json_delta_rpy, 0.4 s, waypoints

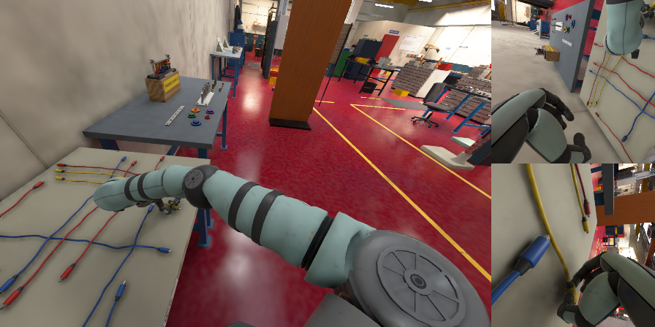R 562 -116 5, -46 -35 -82, 59 -80 0, 3, tips 15 27 90, 16 48 91, 6 36 60. L 542 198 309, 33 47 -82, -82 58 0, 12, tips 14 -22 91, 14 -57 92, 5 -36 63. Base. Head -38 31. Camera 160 -53 533, 58 -52 -63, -60 -79 11

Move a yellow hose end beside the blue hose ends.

{"right": {"position": {"x": 1.5, "y": 7.5, "z": 47.1}, "rotation": {"roll": 0.2, "pitch": -0.1, "yaw": -0.4}, "grip": 0.00, "thumb": {"thumb_x": -0.2, "thumb_y": 3.8, "thumb_z": -0.8}, "index": {"index_x": -0.1, "index_y": -3.0, "index_z": -0.5}, "middle": {"middle_x": 0.0, "middle_y": 0.0, "middle_z": -3.6}}, "left": {"position": {"x": 0.0, "y": -0.2, "z": 0.2}, "rotation": {"roll": -0.1, "pitch": 0.1, "yaw": 0.5}, "thumb": {"thumb_x": 0.0, "thumb_y": 0.1, "thumb_z": 0.0}, "index": {"index_x": -0.7, "index_y": 0.1, "index_z": 0.1}, "middle": {"middle_x": 0.0, "middle_y": 0.0, "middle_z": -0.8}}}
